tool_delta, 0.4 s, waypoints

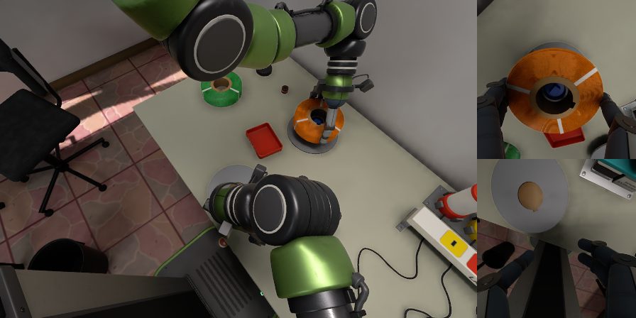R -5 481 100, 0 100 0, 90 0 -44, 62, tips 0 -40 146, 12 39 147, -12 39 147. L 216 517 387, -1 100 0, -1 0 -100, 124, tips 0 69 146, 12 -71 147, -12 -72 147. Base. Camera 588, 0 89 46, 100 1 0

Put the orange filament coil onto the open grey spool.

R500500500500500500501t500499500i500500501m500500501 L500500510500500500485t500461504i500534506m500534506 B500500500
